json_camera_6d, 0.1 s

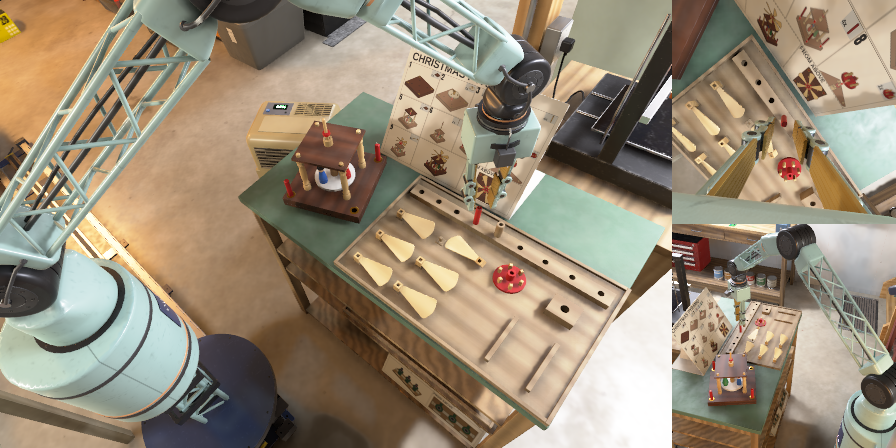R 337 -59 949, 13 57 81, 99 -13 -8, 38. Base. Camera 903, -13 -57 -81
{"arm": {"position": [0.337, -0.059, 0.949], "rotation": [-0.058, -0.811, 0.582, 0.989, -0.125, -0.075], "gripper": 0.038}, "base": [0.000, 0.000, 0.000]}

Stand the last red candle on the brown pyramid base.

{"arm": {"position": [0.338, -0.057, 0.954], "rotation": [-0.058, -0.811, 0.582, 0.989, -0.125, -0.076], "gripper": 0.038}, "base": [0.000, 0.000, 0.000]}
